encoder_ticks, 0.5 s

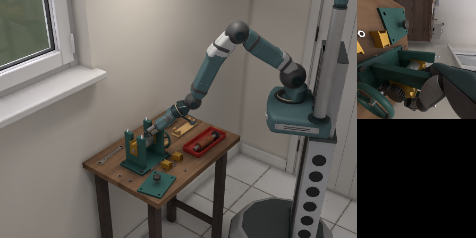R joints -20 45 111 -34 -61, 654 196 135, 67 -31 -67, 43 90 1, 43, tips 16 17 125, 24 75 125, 6 74 125. Torso joints 658. Base. Camera 168 1896 1266, 18 -84 -52, -98 -21 0
1818,2558,3315,1660,1352,43,16,17,125,24,75,125,6,74,125,658,0,0,2048

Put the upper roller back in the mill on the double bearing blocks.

1819,2519,3324,1697,1352,57,15,11,125,24,85,125,6,83,125,658,0,0,2048
